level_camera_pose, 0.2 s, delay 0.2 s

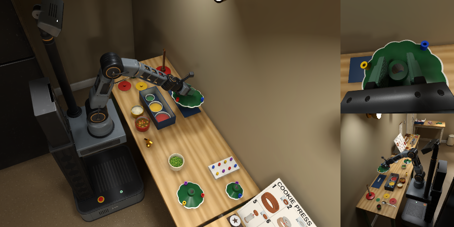R 187 1173 1087, 72 62 32, 47 -9 -88, 37. Base. Camera 1397, 5 79 61, 100 -6 0
R547793522572562532547491412037 B500500500

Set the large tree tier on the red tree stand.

R536784541579557522533490406027
